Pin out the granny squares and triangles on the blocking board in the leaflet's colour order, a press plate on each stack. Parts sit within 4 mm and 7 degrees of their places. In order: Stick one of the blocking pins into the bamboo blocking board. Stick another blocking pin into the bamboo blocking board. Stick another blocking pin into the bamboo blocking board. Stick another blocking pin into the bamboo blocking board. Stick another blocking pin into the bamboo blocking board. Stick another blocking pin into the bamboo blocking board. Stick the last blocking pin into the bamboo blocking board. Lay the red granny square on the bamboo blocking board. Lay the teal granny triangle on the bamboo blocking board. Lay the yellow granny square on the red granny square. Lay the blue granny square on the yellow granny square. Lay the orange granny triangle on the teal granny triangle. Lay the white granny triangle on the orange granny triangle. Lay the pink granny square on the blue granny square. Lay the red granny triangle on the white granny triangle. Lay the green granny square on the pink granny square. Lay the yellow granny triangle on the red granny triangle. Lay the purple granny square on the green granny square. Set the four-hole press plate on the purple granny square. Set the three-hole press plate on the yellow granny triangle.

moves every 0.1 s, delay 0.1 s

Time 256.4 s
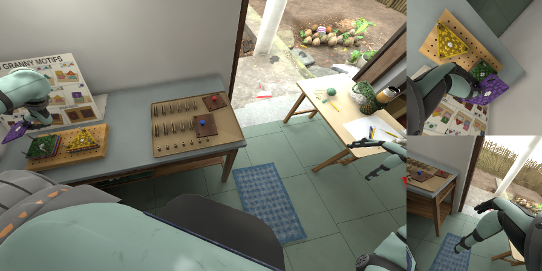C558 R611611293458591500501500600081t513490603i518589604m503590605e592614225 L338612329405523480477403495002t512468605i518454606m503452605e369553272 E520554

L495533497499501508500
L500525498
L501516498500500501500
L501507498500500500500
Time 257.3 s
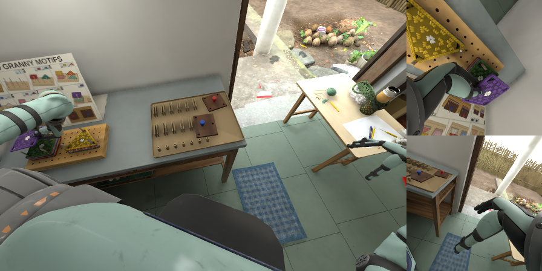C558 R611611292458591500501500600081t513490603i518589604m503590605e592614225 L337624328403516481484401497002t512468605i518454606m503452605e371563273 E520554

L502505498507498498500
L501506498505499498500
L501506498
L500506498
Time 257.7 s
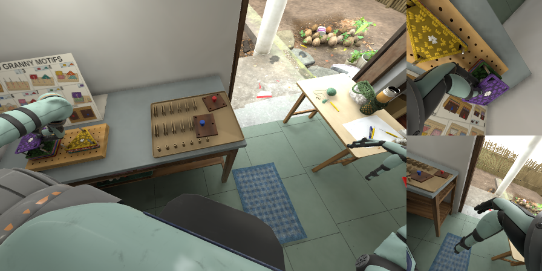C558 R611611292458591500501500600081t513490603i518589604m503590605e592614225 L337627328404520480482402490002t512468605i518454606m503452605e371564272 E520554

L499506499
L499506499
L500507498501500499500
L500505498502500493500
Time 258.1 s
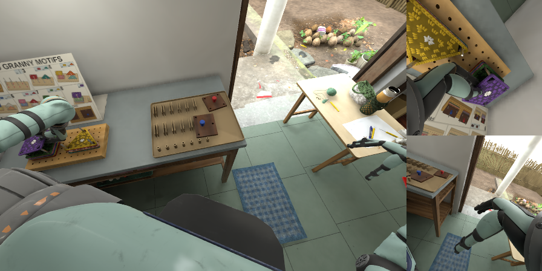C558 R611611292458591500501500600081t513490603i518589604m503590605e592614225 L337632328404520480481402489002t512468605i518454606m503452605e371567272 E520554

L499501499503500488500
L499499499502500491500
L500499499501500496500
hold
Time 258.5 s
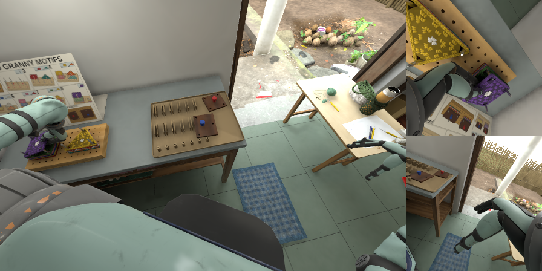C558 R611611292458591500501500600081t513490603i518589604m503590605e592614225 L337633328407533481469406487002t512468605i518454606m503452605e371566270 E520554

hold
hold
hold
hold
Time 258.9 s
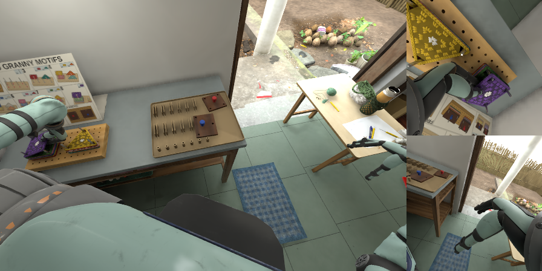C558 R611611292458591500501500600081t513490603i518589604m503590605e592614225 L337633328408533481469406487002t512468605i518454606m503452605e371566270 E520554

L500497498500500497500t501495499i500504499m500502499
L500496498501500494500t501500500i500501500m500501500
L500496498502500493500t500501500i500499500m500499500
L500497498502500492500t500501500i500498500m500498500
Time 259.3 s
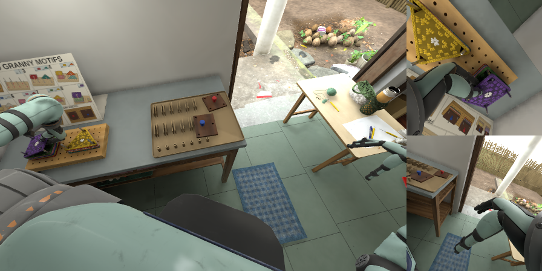C558 R611611292458591500501500600081t513490603i518589604m503590605e592614225 L337633327410540481462408486004t512469605i518453607m503452606e370564269 E520554

L501498500502500489500t500502500i500497500m500497500
L502498500503500488500t500503500i500497500m500497500
L505498500503500490500t500507500i500492499m500494500
L508497500501500493500t500505500i500494499m500496500
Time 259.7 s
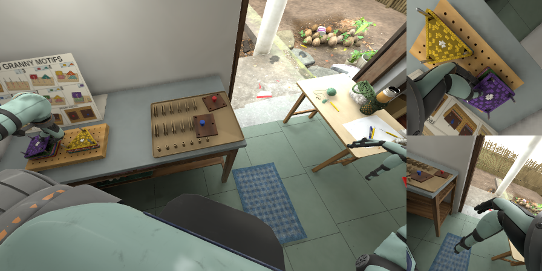C558 R611611292458591500501500600081t513490603i518589604m503590605e592614225 L338633328418555483448416482011t512472605i518449606m503448606e369564267 E520554

L511496501500500496500
L512495501i500499500
L508496500
hold
